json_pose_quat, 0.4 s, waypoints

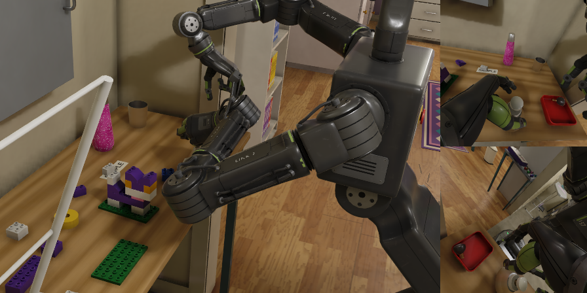R 448 -190 163, 0 3 -100, -92 -39 -1, 47, tips 14 16 125, 23 78 125, 6 79 126, -10 41 66, -21 39 60. L 445 -71 101, 19 -68 -71, -93 -35 8, 69, tips 15 -4 125, 25 -89 125, 6 -88 125, -10 -40 59, -21 -39 54. Base. Camera -83 1178 771, 32 -83 -46, -92 -39 7
{"right": {"position": [0.448, -0.190, 0.163], "rotation": [0.012, -0.835, 0.550, 0.006], "gripper": 0.047, "thumb": [0.014, 0.016, 0.125], "index": [0.023, 0.078, 0.125], "middle": [0.006, 0.079, 0.126], "ring": [-0.010, 0.041, 0.066], "little": [-0.021, 0.039, 0.060]}, "left": {"position": [0.445, -0.071, 0.101], "rotation": [0.249, 0.767, -0.514, 0.293], "gripper": 0.069, "thumb": [0.015, -0.004, 0.125], "index": [0.025, -0.089, 0.125], "middle": [0.006, -0.088, 0.125], "ring": [-0.010, -0.040, 0.059], "little": [-0.021, -0.039, 0.054]}, "base": [0.000, 0.000, 0.000]}

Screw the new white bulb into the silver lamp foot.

{"right": {"position": [0.448, -0.157, 0.157], "thumb": [0.015, 0.016, 0.125], "ring": [-0.010, 0.041, 0.065]}, "left": {"position": [0.440, -0.059, 0.106], "rotation": [0.250, 0.767, -0.502, 0.311], "gripper": 0.084, "thumb": [0.015, 0.003, 0.125], "index": [0.024, -0.097, 0.125], "middle": [0.006, -0.097, 0.125], "ring": [-0.010, -0.040, 0.066], "little": [-0.021, -0.039, 0.057]}}
